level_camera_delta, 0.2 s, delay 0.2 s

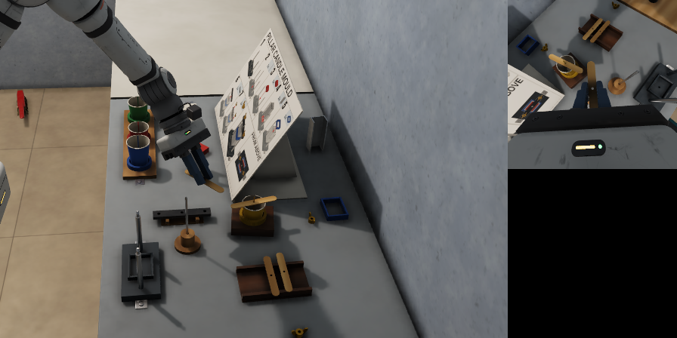R -60 880 1074, 48 78 -39, -62 -1 -79, 15. Base. Camera 1821, 4 62 78, 100 -6 0

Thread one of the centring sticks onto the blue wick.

R439498562501465500485 B500500500
